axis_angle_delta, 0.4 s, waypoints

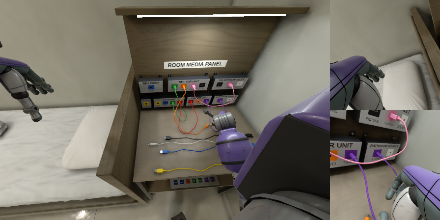R 362 -481 856, 30 -6 -95, 21 -97 12, 14, tips 17 27 106, 17 67 108, 6 44 74, -10 40 66. L 468 152 1187, 0 0 -100, -100 0 0, 96, tips 15 12 123, 21 -106 124, 4 -106 125, -13 -107 122. Base. Head -27 46. Camera 130 -36 1376, 62 -31 -72, -45 -89 0

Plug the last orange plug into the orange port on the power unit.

right position: 1.4 1.3 -0.6; rotation: 0.13 -0.27 -0.95 27.3; gripper: 1.4; thumb: 0.0 0.0 0.0; index: 0.0 0.0 0.0; middle: 0.0 0.0 0.0; ring: 0.0 0.0 0.0
left position: 0.0 0.0 0.1
base: 0.0 0.0 0.0
